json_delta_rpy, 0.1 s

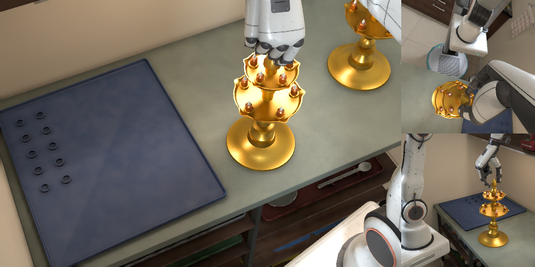R 499 -86 363, 30 -17 -94, -82 46 -34, 19, tips 22 39 177, 22 95 179, 9 64 88, -14 61 79, -31 60 72. Base. Camera -40 506 1182, 46 -34 -82, -60 -80 -1

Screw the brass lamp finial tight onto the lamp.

{"arm": {"grip": 0.16, "middle": {"middle_x": 0.0, "middle_y": -1.0, "middle_z": 4.5}, "ring": {"ring_x": 0.4, "ring_y": -2.8, "ring_z": 3.4}, "little": {"little_x": -0.3, "little_y": -2.1, "little_z": 2.5}}}
